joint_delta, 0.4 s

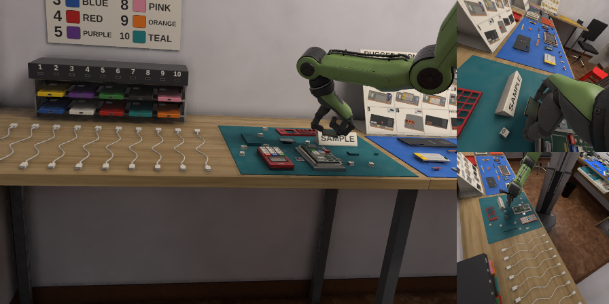R joints 15 23 76 -114 158, 405 -415 43, 19 -16 -97, -95 -28 -14, 25, tips 16 20 107, 17 74 108, 6 45 64, -10 42 58. Torso joints 800. Base. Camera 230 787 355, 35 -88 -31, -92 -39 7

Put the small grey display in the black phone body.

R502500496502499485t500503499i501496499m500500500r500499501 B443495604
